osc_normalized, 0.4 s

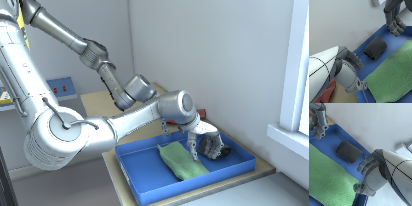R 597 -357 80, -3 0 -100, 99 12 -3, 37, tips 14 25 134, 25 78 135, 7 77 135, -11 78 131. L 589 -170 81, 8 -1 -100, -98 16 -8, 36, tips 14 -25 134, 25 -77 136, 7 -77 135, -11 -77 131. Base. Camera 198 -1016 571, 32 87 -37, 93 -37 -6

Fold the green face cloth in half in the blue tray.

[0.001, -0.004, -0.046, -0.002, 0.003, 0.007, 0.29, 0.000, 0.000, 0.000, 0.000, 0.000, 0.000, 0.000, 0.000, 0.000, 0.000, 0.000, 0.000, -0.019, -0.038, -0.048, 0.000, 0.000, 0.000, 0.29, 0.000, 0.000, 0.000, 0.000, 0.000, 0.000, 0.000, 0.000, 0.000, 0.000, 0.000, 0.000, 0.000, 0.000, 0.000]
